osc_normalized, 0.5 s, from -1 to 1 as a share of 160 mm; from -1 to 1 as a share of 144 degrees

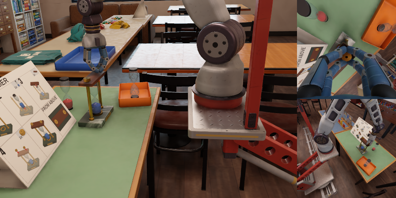R 735 -200 985, 0 0 -100, -82 -58 0, 0, tips 19 -5 147, 18 7 146, -18 7 146, -18 -5 146. Base. Camera 369 939 1337, 12 -91 -39, -99 -12 -3

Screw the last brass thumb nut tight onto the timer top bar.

[0.001, 0.000, -0.002, 0.000, -0.001, -0.272, 0.70, 0.000, -0.123, 0.020, 0.000, 0.118, 0.027, 0.000, 0.104, 0.019, 0.000, -0.115, 0.027, 0.000, 0.000, 0.000]
